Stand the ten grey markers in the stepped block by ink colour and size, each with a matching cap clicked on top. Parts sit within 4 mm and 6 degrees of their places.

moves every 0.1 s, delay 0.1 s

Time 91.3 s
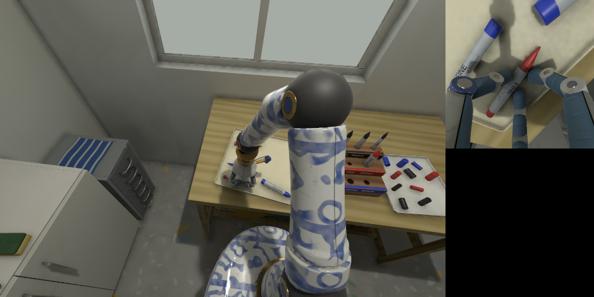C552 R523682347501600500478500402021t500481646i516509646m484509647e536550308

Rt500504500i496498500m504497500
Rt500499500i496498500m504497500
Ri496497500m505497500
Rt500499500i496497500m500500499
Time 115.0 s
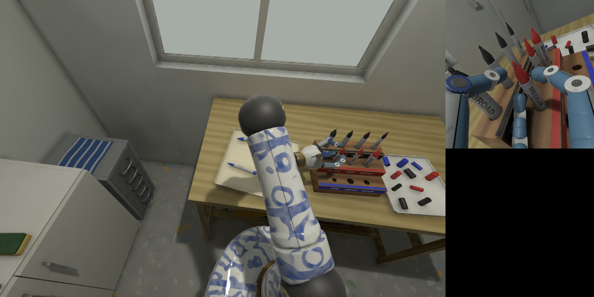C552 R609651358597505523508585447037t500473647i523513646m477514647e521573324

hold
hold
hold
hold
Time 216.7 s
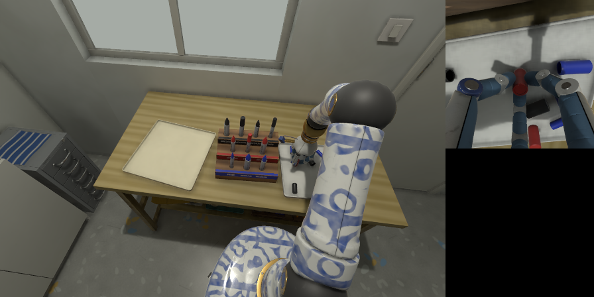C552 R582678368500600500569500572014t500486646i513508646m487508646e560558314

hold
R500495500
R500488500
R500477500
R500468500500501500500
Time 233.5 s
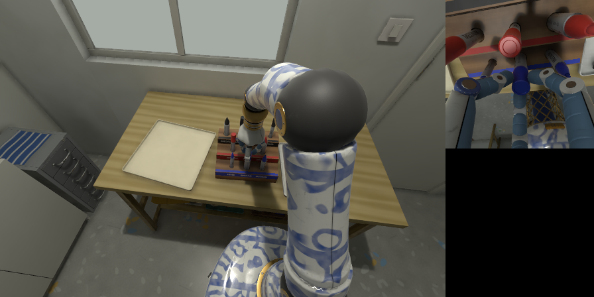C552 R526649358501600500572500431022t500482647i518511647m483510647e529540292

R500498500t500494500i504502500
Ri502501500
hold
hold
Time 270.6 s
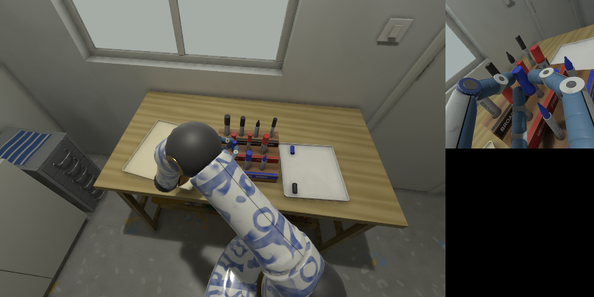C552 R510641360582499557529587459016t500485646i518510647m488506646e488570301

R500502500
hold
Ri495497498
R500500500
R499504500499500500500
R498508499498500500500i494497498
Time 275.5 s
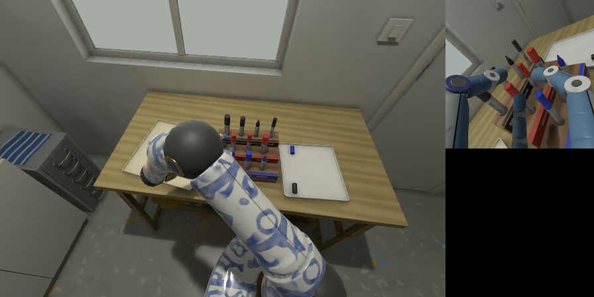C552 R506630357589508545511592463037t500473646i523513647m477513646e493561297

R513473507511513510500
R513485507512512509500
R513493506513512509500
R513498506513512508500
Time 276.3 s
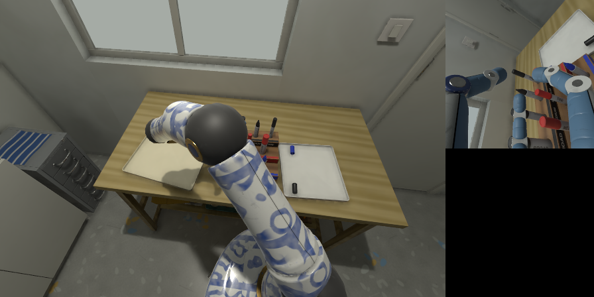C552 R518620361596522518478598500037t500473646i523513647m477513646e500559301

R514499506515510507500
R514499506515510507500
R513499506515511507500
R513499506515511506500
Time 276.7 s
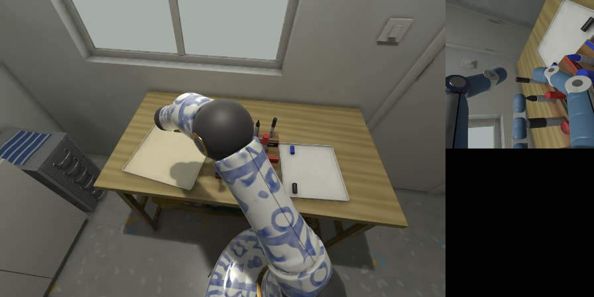C552 R523620363596528508470592525037t500473646i523513647m477513646e502558303

R514499506515510506500
R514499506516510506500
R514499505515510506500
R514499506515511506500
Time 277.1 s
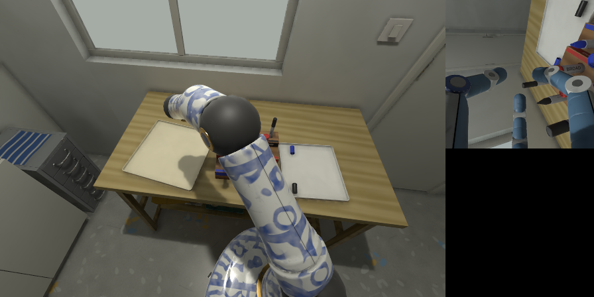C552 R529620366594535501469581549037t500473646i523513647m477513646e505557304

R514499506516511506500
R513499506516511505500
R513499506515510505500
R514499505515510506500
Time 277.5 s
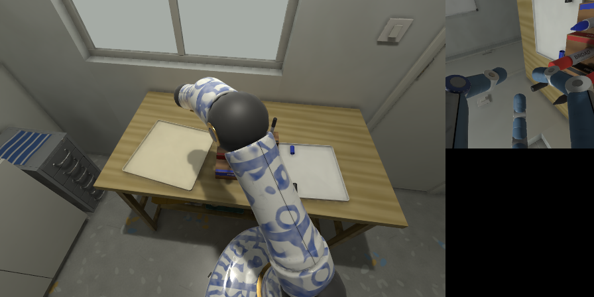C552 R535620368590544495473563573037t500473646i523513647m477513646e508557305

R514499505515511506500
R514499505515512505500
R513499506515512505500
R514499506515511506500
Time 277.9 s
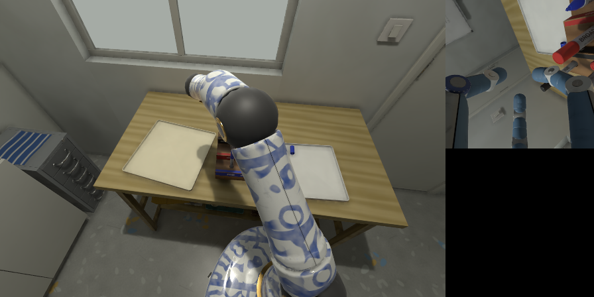C552 R540620370585551491481546587037t500473646i523513647m477513646e512555306

R515499506515511506500
R514499505515512506500
R514499505514512505500
R514499506514512505500
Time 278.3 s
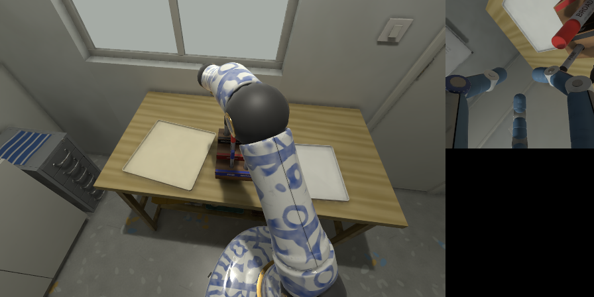C552 R546620372579560489494525597037t500473646i523513647m477513646e516553306

R514499506514513506500
R514499505514513506500
R514499505513513506500
R514499505513513506500
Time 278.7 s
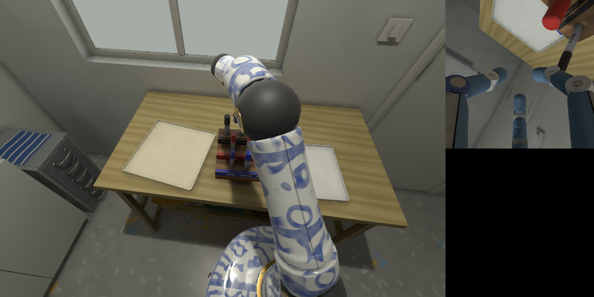C552 R551620374572568488512506599037t500473646i523513647m477513646e520552306

R514499506512513506500
R514499505512514506500
R514499505512515506500
R515499505512515507500
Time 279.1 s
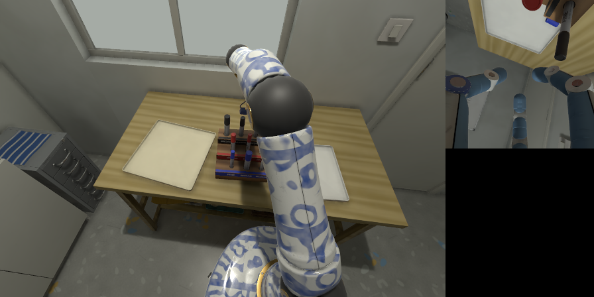C552 R557620376563576487532490594037t500473646i523513647m477513646e524551307

R514499506511514507500
R514499505511514506500
R514500505510515506500
R515499505510515507500
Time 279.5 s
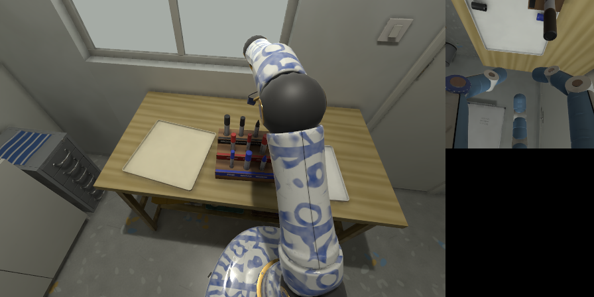C552 R562620378553584488552479583037t500473646i523513647m477513646e529550307

R515500506510515507500
R515501505510516507500
R514503505509516508500
R514510505508516508500
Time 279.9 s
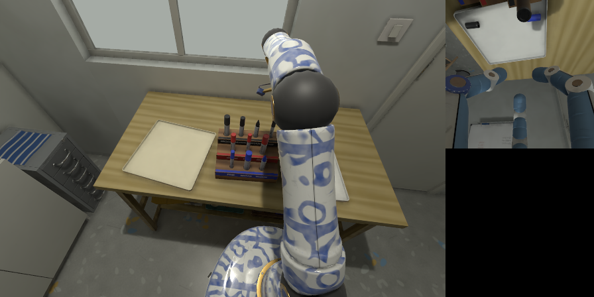C552 R568621381542590489571475565037t500473646i523513647m477513646e534550308

R515519505508516508500
R515530506507517508500
R515538505507517508500
R515543505507516508500
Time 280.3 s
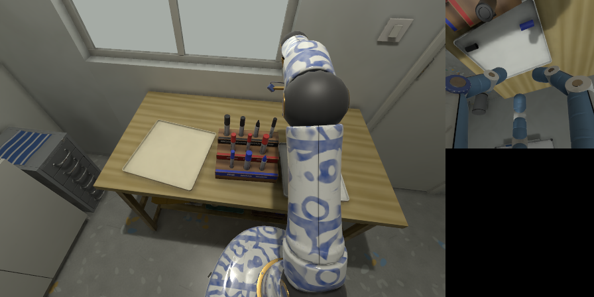C552 R574630383529595490587478544037t500473646i523513647m477513646e539554312

R514543505507516508500
R514543505507517508500
R514544505506517509500
R514544504505517509500
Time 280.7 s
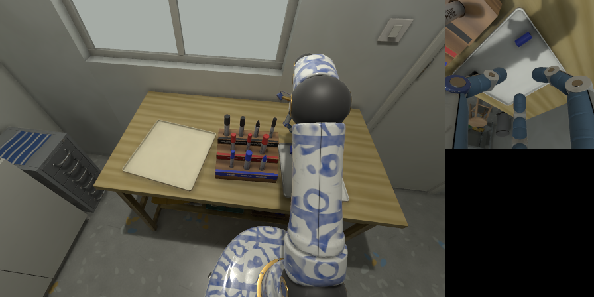C552 R579648385516599494597486520037t500473646i523513647m477513646e545559318

R513544504505516509500
R510539504505515508500
R508533503504513507500
R504523501503508504500
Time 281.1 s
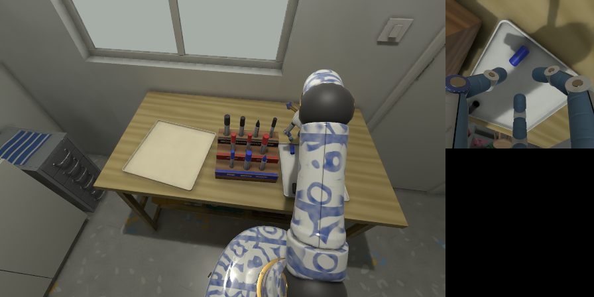C552 R584667387502600499600498494037t500473646i523513647m477513646e552567323

R502515500502504502500
R500506499
hold
hold
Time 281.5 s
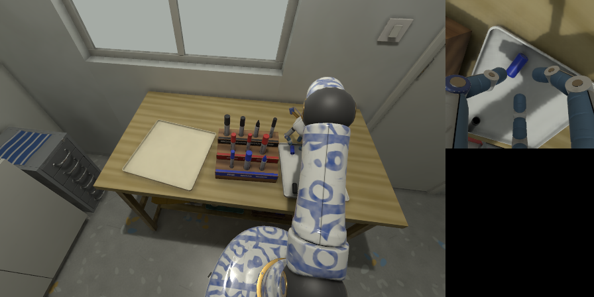C552 R584671387500600500600500490037t500473646i523513647m477513646e553568323

hold
hold
R500508500
R500516499
R500520499
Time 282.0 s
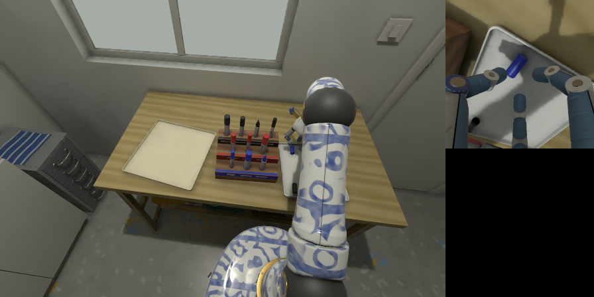C552 R584673387500600500600500491037t500473646i523513647m477513646e554570325

R500518499
R500517499
R500515500
R500509500
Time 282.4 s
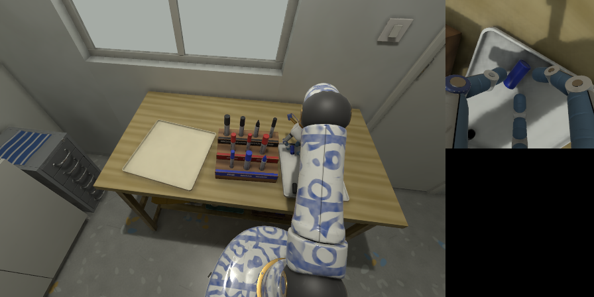C552 R584681387500600500600500491037t500473646i523513647m477513646e554573326

hold
hold
hold
hold
Rt500504500i496497500m504498500
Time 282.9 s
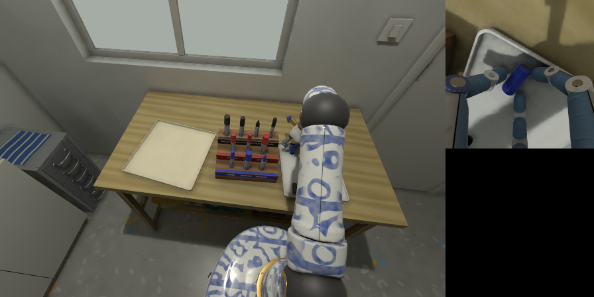C552 R584682387500600500600500491037t500473646i523513647m477513646e554574327

hold
Rt500504500i495497500m504498500
Rt500504500i495498500m504498500
Rt500504501i495498500
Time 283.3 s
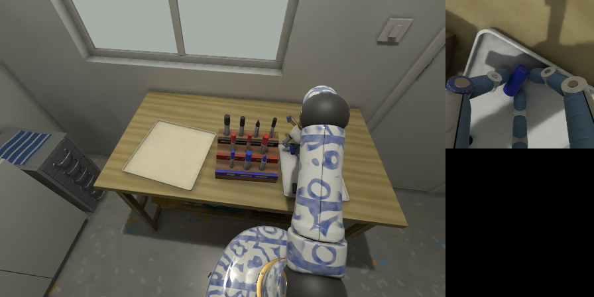C552 R584682387500600500600500491028t500477646i518511647m481511646e554574327

Rt500499500i495497499m504497500
Rt500502499i497497498m502498499
Rt500504498i496497498m504497498
Ri498498498m502498498
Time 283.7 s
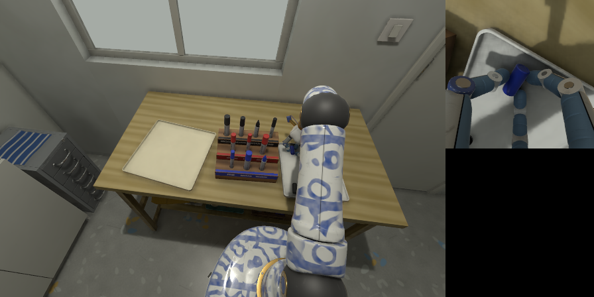C552 R584682387500600500600500491023t500478647i515509646m484510646e554574327

Rt500506498i498497499m502497499
hold
hold
R500495500
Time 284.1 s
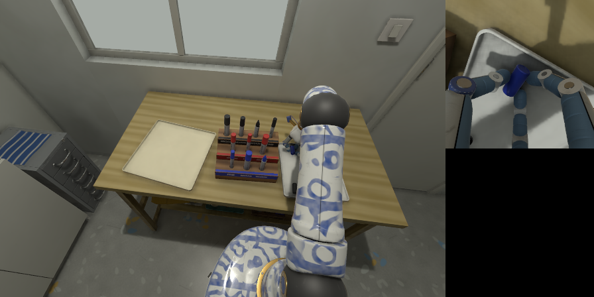C552 R584682387500600500600500491022t500478647i515510646m484510646e554574327

R500488500
R499478499500499501500
R498468498500497503500i499496499m501497499
R496460496501493506500
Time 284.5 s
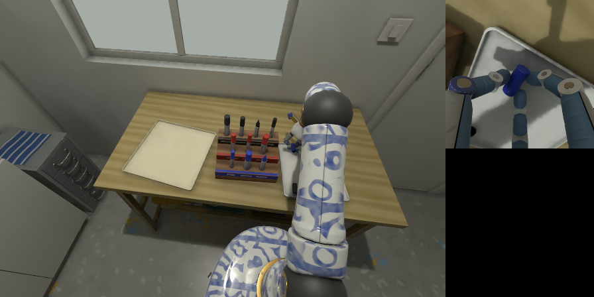C552 R584674386499600501600502493022t500478647i515510646m484510646e554569324

R493455493501489509500
R491453491502487512500
R489455491503486513500
R489456490504486513500
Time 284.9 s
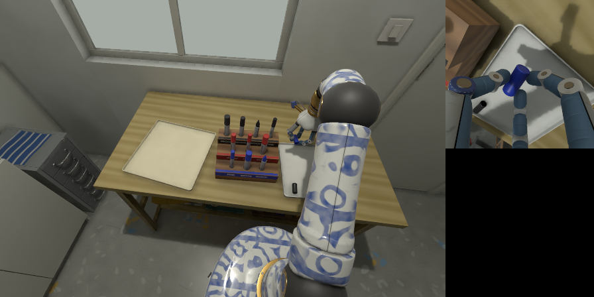C552 R580655383484599503598516510022t500478647i515509646m485510646e559559315

R488460489505486513500
R488470490505487514500i499496499m500497499
R489480490506487514500
R489490490507488514500
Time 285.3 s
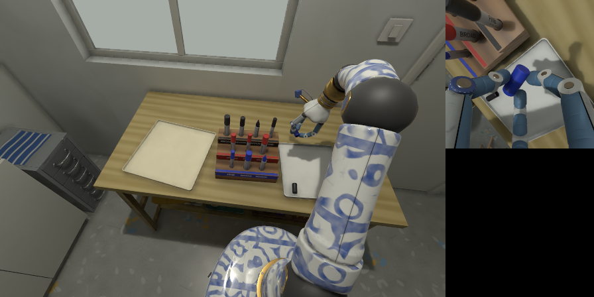C552 R574643379465594505590531531022t500478647i515509646m484510646e564553308

R489496490508489514500
R488500489509489514500
R488501489509490514500
R488501489510491514500
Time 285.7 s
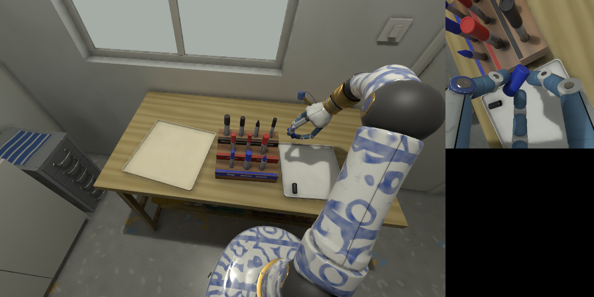C552 R569641375447584510577542548022t500478647i515509646m484510646e570552304

R488501490511492514500
R489501490512493514500
R488500489513494514500
R488500489514495513500
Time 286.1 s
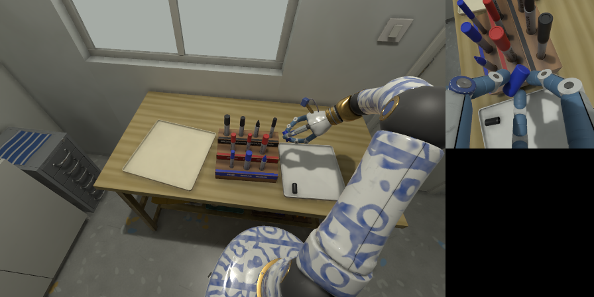C552 R563642371431570517562546563022t500478647i515509646m484510646e576552300

R488501489514496513500
R489501489514497513500
R489501489515498512500
R488501489516499511500
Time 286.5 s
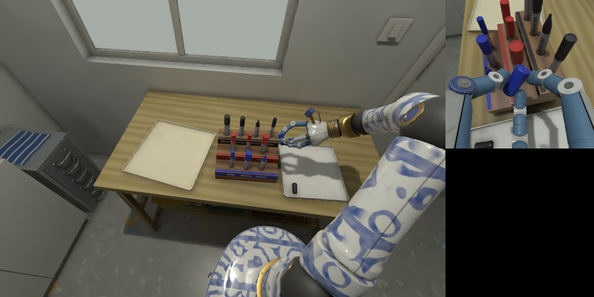C552 R557641366419553526551541575022t500478647i515509646m484510646e583553296

R487501489516500511500
R488501489516501510500
R488501489517501509500
R488501489517502509500
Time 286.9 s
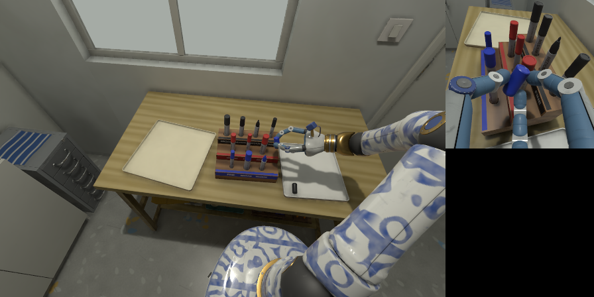C552 R552641362413533537547529583022t500478647i515509646m484510646e590556293

R488502490517503508500
R488502490517505507500
R487502489517505506500
R489503490517506506500
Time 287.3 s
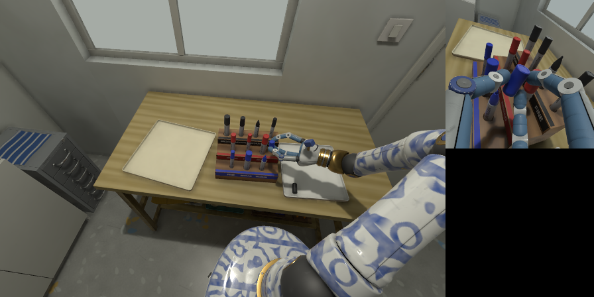C552 R546642358413514548550513586022t500478647i515509646m484510646e597561290

R491505492516506505500
R494506495512504504500
R496505497507502502500
hold
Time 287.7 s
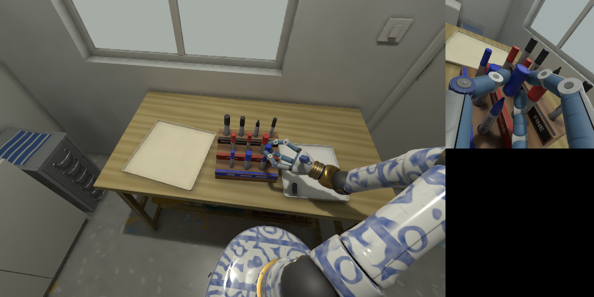C552 R543643356416500555555501584022t500478647i515509646m484510646e604569290

hold
R500500500500500500500
hold
hold
R500504500499500500500
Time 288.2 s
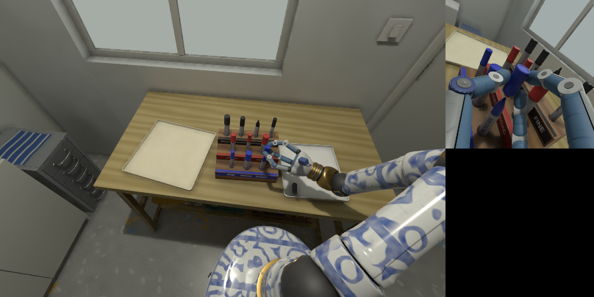C552 R543643356416500555555500584022t500478647i515509646m484510646e604570290

R500509501499500499500
R500513501
R500514500
R500513499
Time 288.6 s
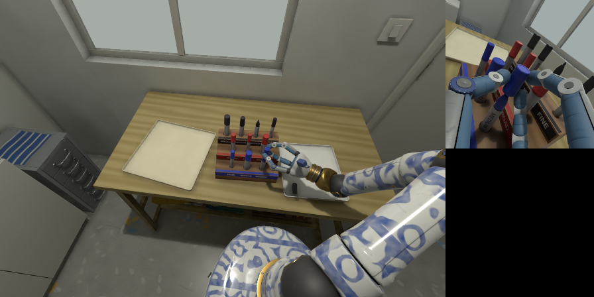C552 R543648356416501555555501584022t500478647i515509646m484510646e606573292

R500512500
R500510500
R500508500
R500508500
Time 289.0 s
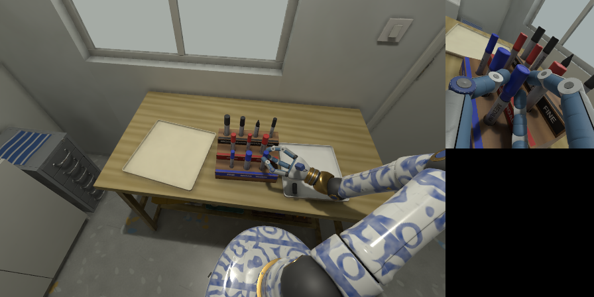C552 R543652356416501555555501584022t500478647i515509646m484510646e607577293

R500508500
R500508500
R500507500
R500505500
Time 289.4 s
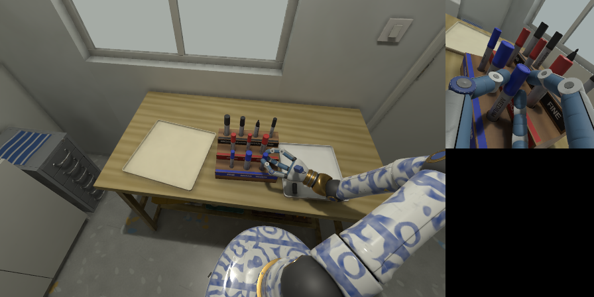C552 R543655356416500555555500584023t500478647i516509647m485510645e608580294

hold
hold
R500500500500500500500i497496498m498498501
hold
hold
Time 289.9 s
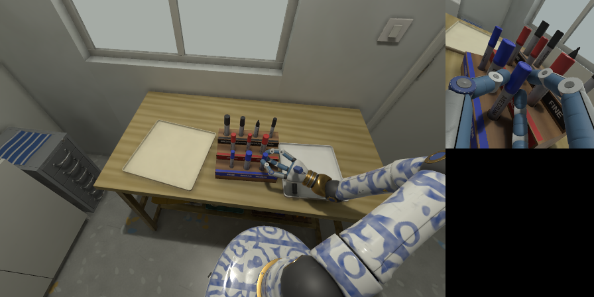C552 R543656356416500555555501584023t500478647i516509647m485510645e608581294

hold
R500500500
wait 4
Rt500502499i499498499m499499500
R501501500t500499500i501500500m499500500
Rm499501500
Rt500499500i501501500m498501500
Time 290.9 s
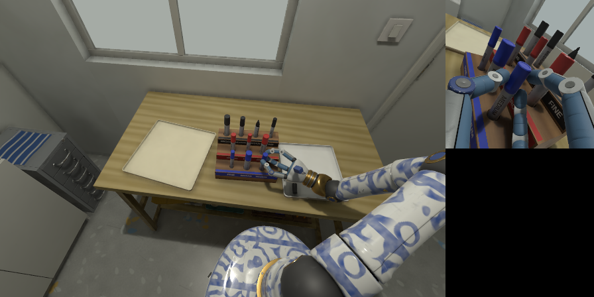C552 R543656356416500555555501584025t500476647i517510647m485510646e608581294

Rt500498500i502501500m497501500
Rt500497500i503502500m496502500
Rt500495500i506504500m493503501
Rt500497500
Ri504502500
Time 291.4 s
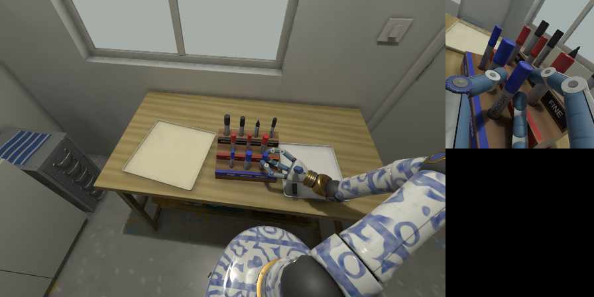C552 R543656356416500555555501584037t500472647i522513647m478513646e608581294

Rm497501500
hold
R500499500
R500498499
R500497499
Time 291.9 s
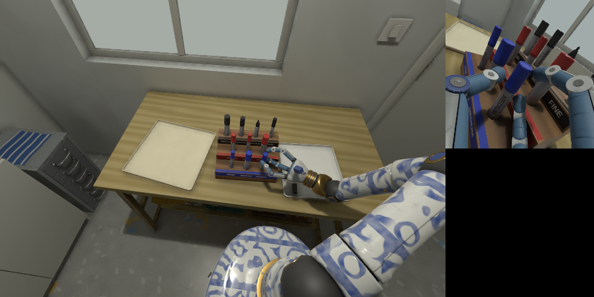C552 R543656356416500555555501584040t500472647i524514647m476514646e608580294

hold
hold
R500499500
R504499498
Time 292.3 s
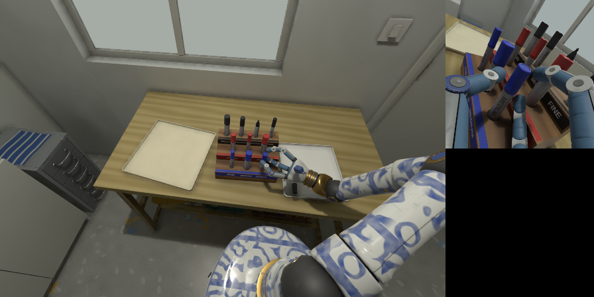C552 R543655356416500555555501584040t500472647i524514647m476514646e608580294

R508498495
R513496491
R515494489500499499500
R513493492501497496500
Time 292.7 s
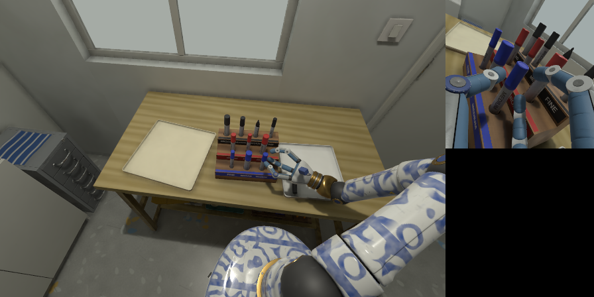C552 R548654353416501554554500584040t500472647i524514647m476514646e609578291

R509492496503494493500
R506494498505490490500
R506497498506488488500t500501500i499500500
R506498498506487487500m501500500
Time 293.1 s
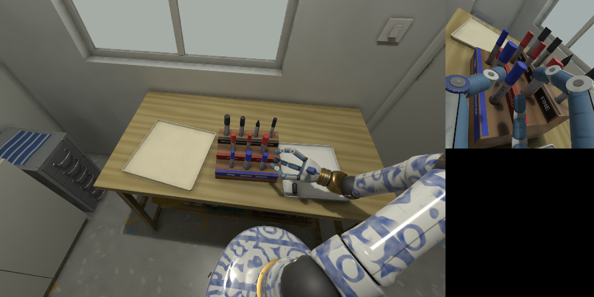C552 R551652351411510544543489590040t500472647i524514647m476514646e605572291

R506498498507487487500
R507499497507487487500
R507499497507487486500
R506499498506487486500
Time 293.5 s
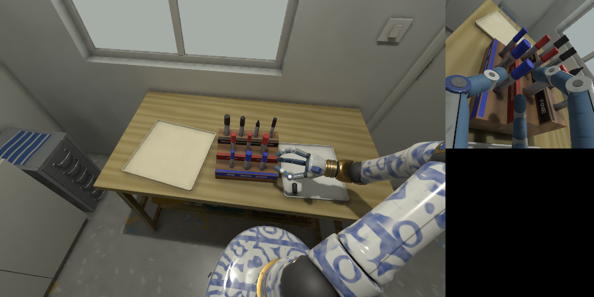C552 R554651349407524529522473594038t500473647i523514647m476514646e601567292

R506499498506487486500
R506499497506487487500
R506498497507487487500
R506498497507487486500
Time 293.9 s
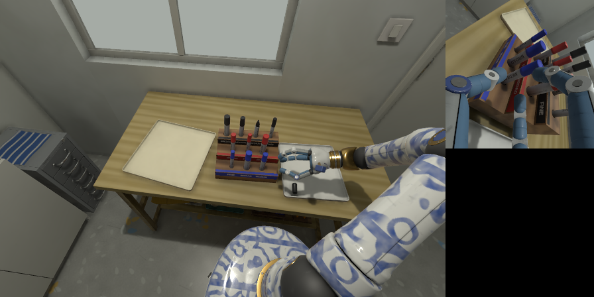C552 R557652348409539514498463593038t500473647i523514647m476514646e596562294

R506498498507487486500
R506499497506487487500
R506499497506487487500
R506499497506487486500
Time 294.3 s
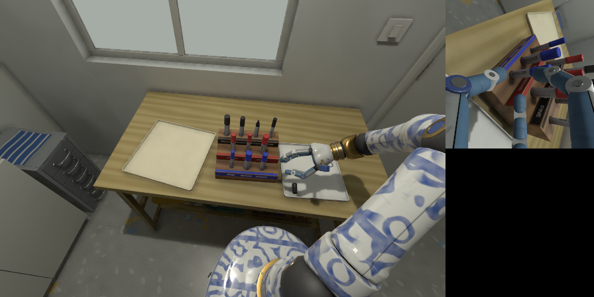C552 R560652346417556502474457586038t500473647i523514647m476514646e590557294

R505499497507487486500
R505498497507487486500
R506499497506487487500
R506499496506487487500
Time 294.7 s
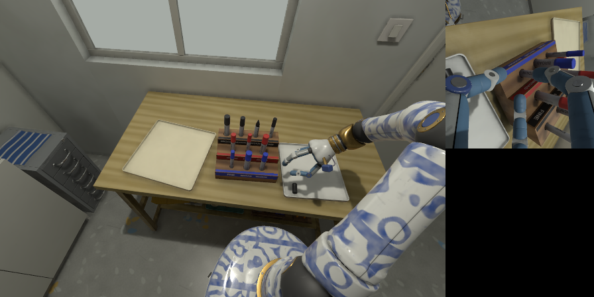C552 R563652345430571494450457575038t500473647i523514647m476514646e584552294

R506499497507487486500
R505498496507487486500
R504499496506487486500
R505499497506487486500
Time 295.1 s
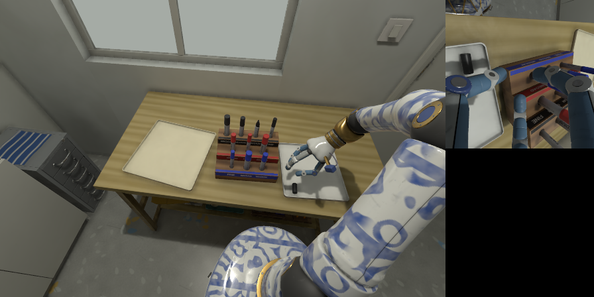C552 R565652343447584490429462560038t500473647i523514647m476514646e577547292

R505499497507487486500
R506499496507487486500
R506501495506487486500
R505505496506487486500
